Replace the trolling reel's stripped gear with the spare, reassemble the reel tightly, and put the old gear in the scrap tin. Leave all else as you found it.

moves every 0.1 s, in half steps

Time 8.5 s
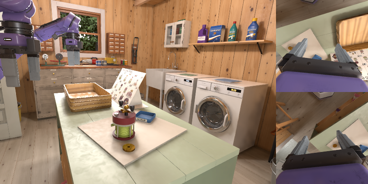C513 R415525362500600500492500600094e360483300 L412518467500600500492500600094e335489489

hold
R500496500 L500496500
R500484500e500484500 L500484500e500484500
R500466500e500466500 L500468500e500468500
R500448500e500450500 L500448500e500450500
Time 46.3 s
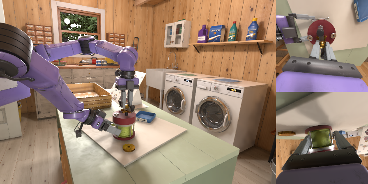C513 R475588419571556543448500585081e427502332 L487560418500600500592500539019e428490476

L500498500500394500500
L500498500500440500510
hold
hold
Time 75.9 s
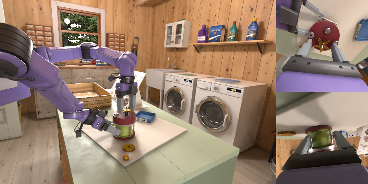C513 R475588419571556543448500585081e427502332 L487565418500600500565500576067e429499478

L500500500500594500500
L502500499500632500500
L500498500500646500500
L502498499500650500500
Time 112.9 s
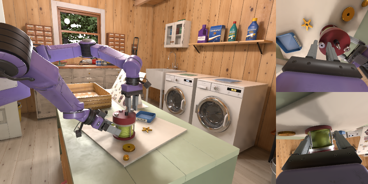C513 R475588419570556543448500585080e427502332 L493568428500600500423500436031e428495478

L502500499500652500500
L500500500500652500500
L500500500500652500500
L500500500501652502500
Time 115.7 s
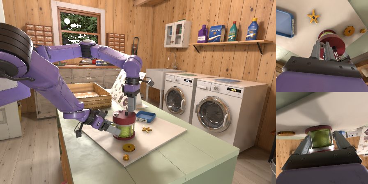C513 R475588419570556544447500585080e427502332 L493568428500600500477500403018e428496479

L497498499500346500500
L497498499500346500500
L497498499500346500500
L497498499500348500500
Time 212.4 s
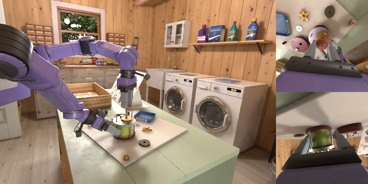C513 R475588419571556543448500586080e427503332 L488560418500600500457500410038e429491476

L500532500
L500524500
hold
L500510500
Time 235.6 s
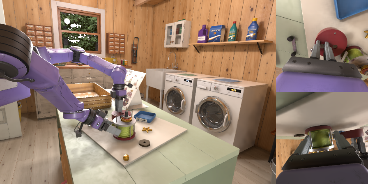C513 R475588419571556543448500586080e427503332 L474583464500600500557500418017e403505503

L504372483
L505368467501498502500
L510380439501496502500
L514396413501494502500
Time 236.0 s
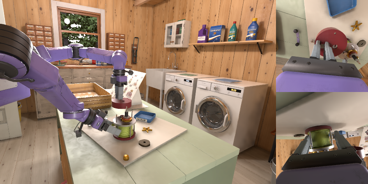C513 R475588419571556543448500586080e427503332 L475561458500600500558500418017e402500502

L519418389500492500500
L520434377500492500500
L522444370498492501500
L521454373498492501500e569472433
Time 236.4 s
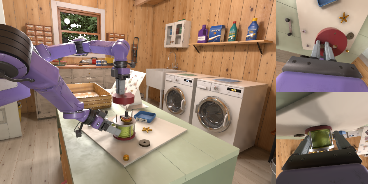C513 R475588419571556543448500586080e427503332 L478550439500600501561501421017e413492494

L517480394
L512506423
L507518456499498498500
hold
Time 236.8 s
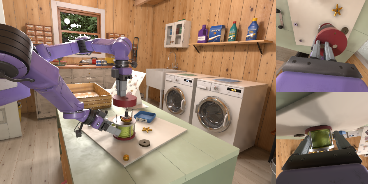C513 R475588419571556543448500586080e427503332 L480550427500600500563500422017e421490486

hold
hold
hold
L500508500
L498516501
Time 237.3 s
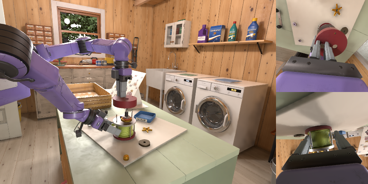C513 R475588419571556543448500586080e427503332 L480550427500600500563500423017e421491486

L498526501
L500534500
L500538500
L500538500
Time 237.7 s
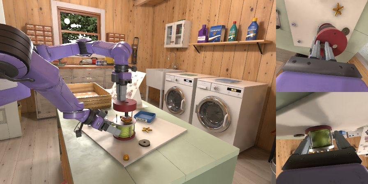C513 R475588419571556543448500586080e427503332 L480555427500600500563500423017e421493486

L500538500
L500538500
L499538498
L499538498
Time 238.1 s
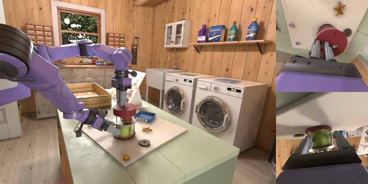C513 R475588419571556543448500586080e427503332 L481561427500600500563500423017e422495486

L499538498
L500536500
L498526501
L498514501
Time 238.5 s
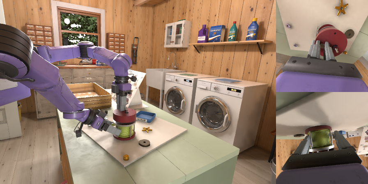C513 R475588419571556543448500586080e427503332 L480567427500600500563500423017e423497486

hold
hold
hold
L500506500
L502512499
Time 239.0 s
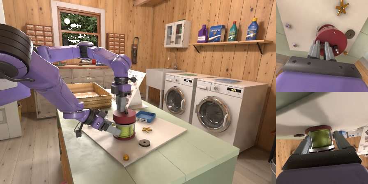C513 R475588419571556543448500586080e427503332 L480568427500600500563500423017e423498486

L501512497
L501508497
L501504497
hold
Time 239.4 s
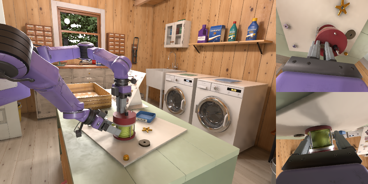C513 R475588419571556543448500586080e427503332 L480570427500600500563500422017e423498486

L500502500
L498502501
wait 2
L499502503
L501502502
L503502501
hold
L499502498
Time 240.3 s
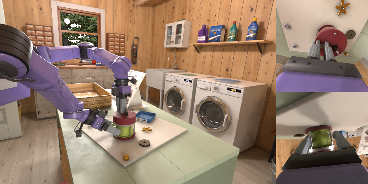C513 R475588419571556543448500586080e427503332 L480570427500600500563500423017e423498486

L497502497
hold
hold
hold
L500502500
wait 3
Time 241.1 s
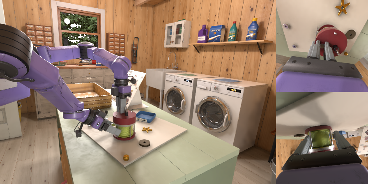C513 R475588419571556543448500586080e427503332 L480570427500600500563500423017e423498486

L500502500498500501512
hold
hold
hold
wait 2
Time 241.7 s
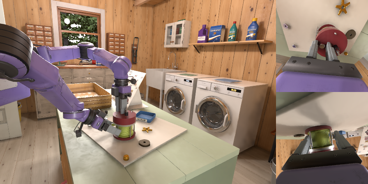C513 R475588419571556543448500586080e427503332 L480570427500600500563500423029e423499486

L500476500
L498452501500498500500
L483434505500488500500
L460436513500476500500
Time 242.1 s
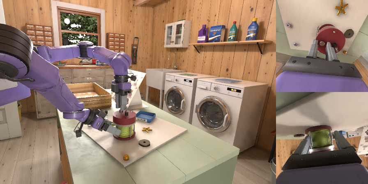C513 R475588419571556543448500586080e427503332 L480564427500600499565499424029e422496487

L433476521501460502500
L410520529501446502500
L394558533501438502500
L389572536500434500500
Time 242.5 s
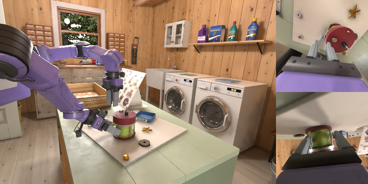C513 R475588419571556543448500586080e427503332 L467564431500600500582500443029e414498495

L385578537500432500500
L384578535501432502500
L388578534501434502500
L395576531501438502500
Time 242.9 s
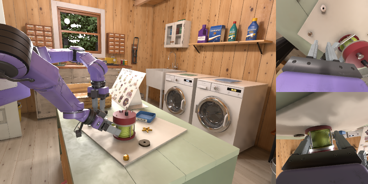C513 R475588419571556543448500586080e427503332 L449577437500600500597500477029e401505504

L419574525500452500500
L446568515500468500500
L473548508
L488528503
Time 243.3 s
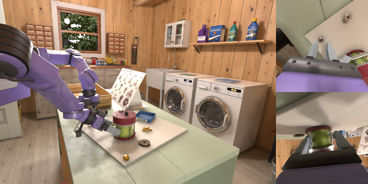C513 R475588419571556543448500586080e427503332 L438588440501600500600499499029e394509507

hold
hold
hold
hold
L500516500
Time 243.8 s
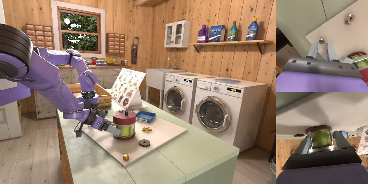C513 R475588419571556543448500586080e427503332 L438589440500600500600500499029e394510507

L500532500
L500542500
L500538500
L500524500
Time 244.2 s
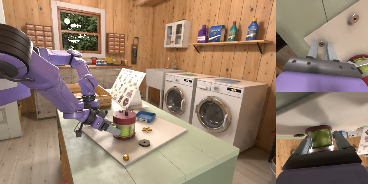C513 R475588419571556543448500586080e427503332 L438594440500600500600500499029e396510506

hold
hold
hold
L500500500500500500471
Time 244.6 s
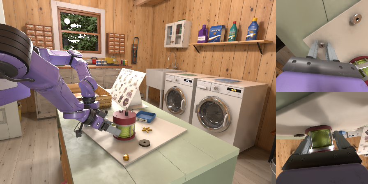C513 R475588419571556543448500586080e427503332 L438596440500600500600500499029e396511506

hold
hold
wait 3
L501476497
L501448497
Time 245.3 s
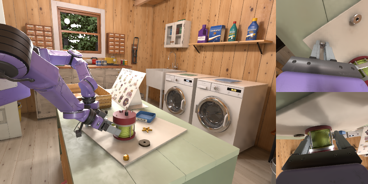C513 R475588419571556543448500586080e427503332 L438595440500600500600500499018e396510506

L502410499
L502386499501498502500
L514372492501492502500
L527370482501486502500
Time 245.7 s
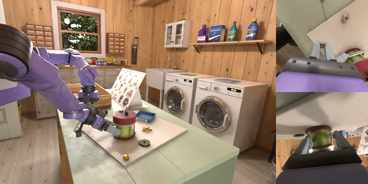C513 R475588419571556543448500586080e427503332 L439579440501600500600499500018e392508508

L552382464501474502500e555466476
L575400447499462503500e583460459
L596422434498450501500e600452443
L607438425498444501500e607454429
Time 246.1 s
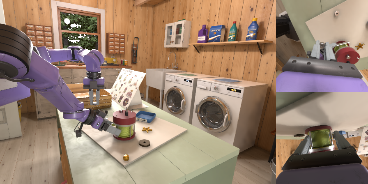C513 R475588419571556543448500586080e427503332 L449562433499600500598501518018e403502503

L610446421499442498500e603458420
L611454420499440498500e597470414
L610480421499442498500
L602512429499446498500
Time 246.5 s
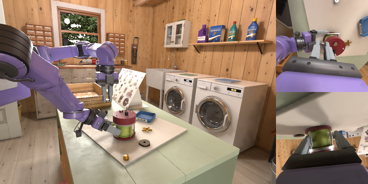C513 R475588419571556543448500586080e427503332 L464555423499600500589501545018e419496490

L577548447499460498500
L547568468499476498500
L522558486499488498500
hold
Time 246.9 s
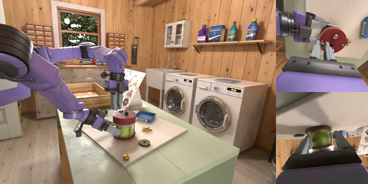C513 R475588419571556543448500586080e427503332 L476563414499600500577501563018e427499481

L501514497
hold
hold
hold
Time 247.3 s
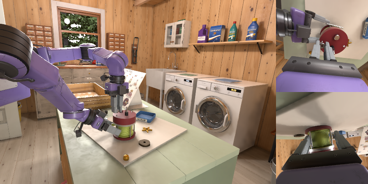C513 R475588419571556543448500586080e427503332 L477565414500600500577500564018e427500481

L500506500500502500500
L500512500
L498520501
L498524501500502500500
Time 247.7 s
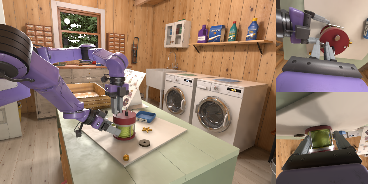C513 R475588419571556543448500586080e427503332 L477567414500600500577500563018e427501481

L498520501
L500512500
hold
hold
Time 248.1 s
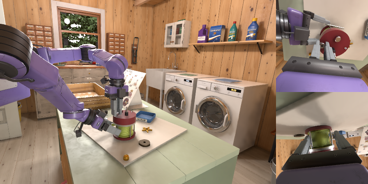C513 R475588419571556543448500586080e427503332 L476568414500600500578500563018e427501481

L502506499500548500500
L502506499500596500500
L502506499500634500500
L502506499500648500500
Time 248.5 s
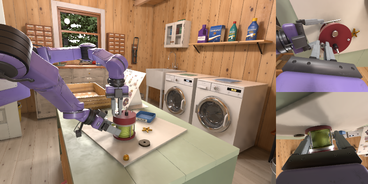C513 R475588419571556543448500586080e427503332 L476568414500600500598500519018e427500481

L502506499500654500500
L500506500500656500500
L500506500500656500500
L502506499500656500500
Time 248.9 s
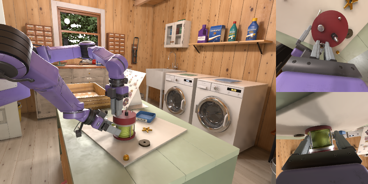C513 R475588419571556543448500586080e427503332 L476568414500600500579500439018e427497480

L502506499500656500500
L502506499500656500500
L502506499500656500500
L502506499500656500500
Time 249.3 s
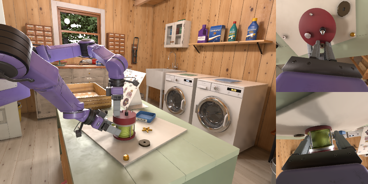C513 R475588419571556543448500586080e427503332 L476568414500600500516500401018e427495479

L502506499498656501500
L502506499498656501500
L502506499500656500500e500498500
L502506499500656500500
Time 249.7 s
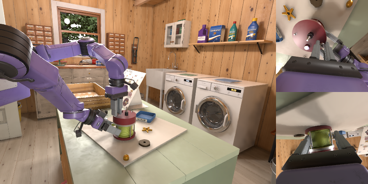C513 R475588419571556543448500586080e427503332 L476568414500600500436500423018e427493479

L502506499500656500500
L502506499500656500500
L502506499500656500500
L502506499500658500500
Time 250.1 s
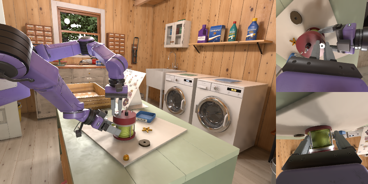C513 R475588419571556543448500586080e427503332 L476568414500600500400500508018e427492478

L502506499500658500500
L502506499500656500500
L502506499500656500500
L502506499500656500500
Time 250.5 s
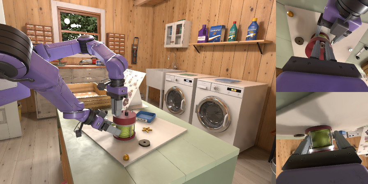C513 R475588419571556543448500586080e427503332 L476568414500600500441500581018e427490478

L502506499500656500500
L500506500500648500500
L500506500500608500500
L502506499500562500513
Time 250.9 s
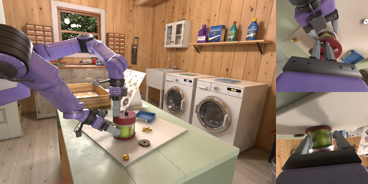C513 R475588419571556543448500586080e427503332 L476568414500600500511500599018e427488477

hold
hold
L500500500
hold
hold
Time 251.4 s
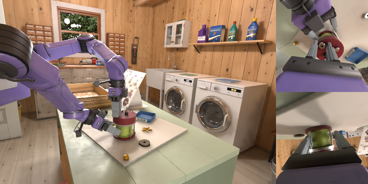C513 R475588419571556543448500586080e427503332 L477569414500600500517500599031e427488477

hold
L500498500500454500500
L499494498500406500500
L499494498500368500500
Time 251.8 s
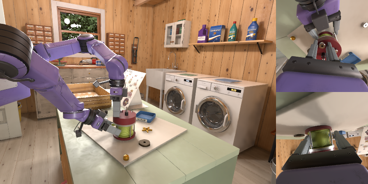C513 R475588419571556543448500586080e427503332 L477569414500600500489500599031e427488477

L500496500500354500500
L500498500500350500500e501514506
L500500500500348500500
L500500500500348500500
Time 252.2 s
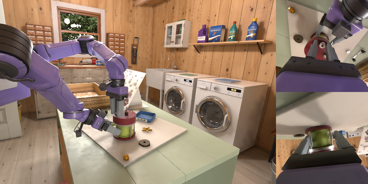C513 R475588419571556543448500586080e427503332 L477568414500600500419500559031e427490478

L498500501500348500500
L500500500500348500500
L500500500500348500500
L499500498500346500500
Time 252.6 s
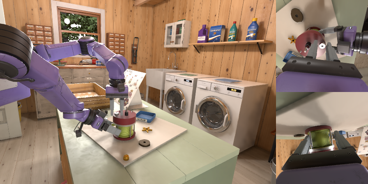C513 R475588419571556543448500586080e427503332 L477568414500600500401500489031e427492478

L500500500500346500500
L500500500500348500500
L500500500500348500500
L500500500500348500500
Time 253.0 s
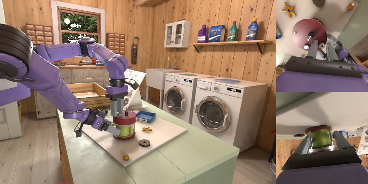C513 R475588419571556543448500586080e427503332 L477568414500600500451500413031e427493479

L498500501500348500500
L498500501502348499500
L499500498502348499500e501520506
L499500498502348499500
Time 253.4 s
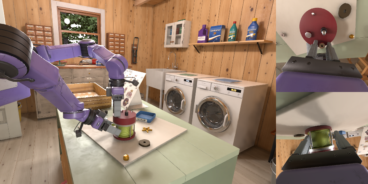C513 R475588419571556543448500586080e427503332 L477568414500600500523500403031e427495479

L499500498500346500500
L500500500500346500500
L500500500500348500500
L500500500500348500500
